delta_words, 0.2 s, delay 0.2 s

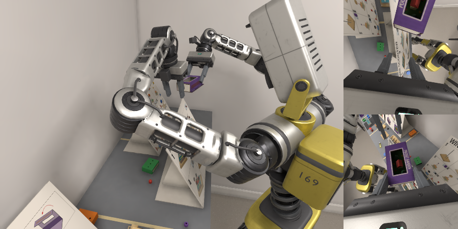R 102 306 835, -32 70 -64, -83 12 54, 61. L 21 314 696, 22 96 14, 87 -13 -48, 46. Base. Camera 710, 1 50 86, 100 -3 0

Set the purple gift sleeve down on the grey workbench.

R right 32 down 10 away 91 tipaway 2 cw 13 close 6 L left 41 up 1 near 69 tipaway 8 tipright 5 B500500500
